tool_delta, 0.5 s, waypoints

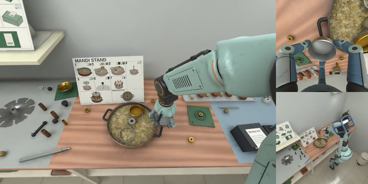R 125 546 317, 9 99 5, -51 0 86, 68, tips 0 -42 146, 36 21 146, -36 21 146. Base. Head -1 48. Camera 656, 0 74 67, 100 0 0

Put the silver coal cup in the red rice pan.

R657540486502501517485t500513497i484491495m517490495 B500500500
